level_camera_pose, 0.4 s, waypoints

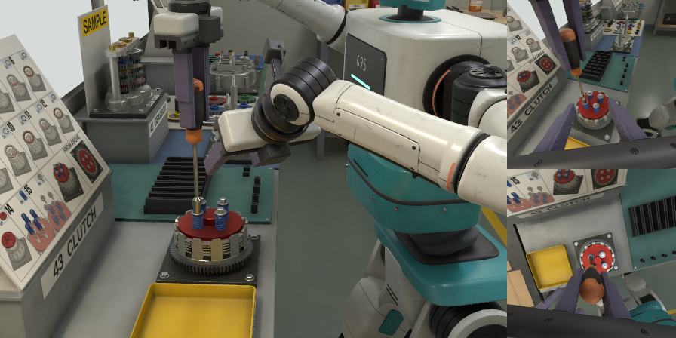R -95 278 925, 1 100 0, 43 0 90, 33. L -29 325 845, -34 60 72, 91 0 42, 65. Base. Camera 549, 0 37 93, 100 0 0
R476570481501600500543500590033 L493581461466560572591500542065 B500500500

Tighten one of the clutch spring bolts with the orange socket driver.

R476570481500600500598500518000
